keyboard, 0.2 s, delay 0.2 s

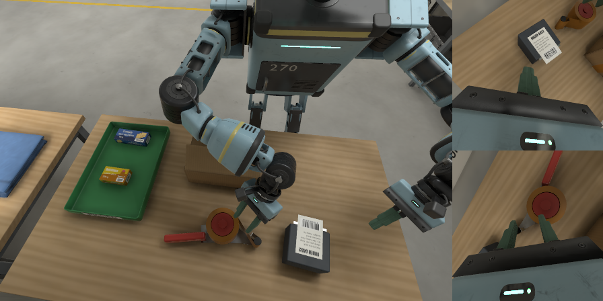R 43 632 156, -40 84 -37, -61 6 79, 44. L 383 575 134, -53 80 -28, -47 0 88, 0. Base. Camera 1520, -1 84 54, 100 1 0

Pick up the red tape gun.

R> a32 f12 s10 i2 e10 l1
